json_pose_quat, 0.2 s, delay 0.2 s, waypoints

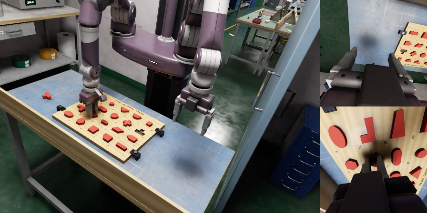R 368 -84 32, -1 0 -100, -100 -1 1, 21. L 372 381 235, 1 0 -100, 0 -100 0, 94. Base. Camera 953 564 682, -74 -39 -55, -54 83 15
{"right": {"position": [0.368, -0.084, 0.032], "rotation": [0.004, 0.711, -0.703, -0.002], "gripper": 0.021}, "left": {"position": [0.372, 0.381, 0.235], "rotation": [0.001, -1.000, 0.000, -0.004], "gripper": 0.094}, "base": [0.000, 0.000, 0.000]}

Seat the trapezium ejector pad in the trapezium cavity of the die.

{"right": {"position": [0.369, -0.084, 0.038], "rotation": [0.004, 0.712, -0.703, -0.001], "gripper": 0.031}, "left": {"rotation": [0.000, -1.000, 0.000, 0.000]}, "base": [0.001, 0.000, 0.001]}
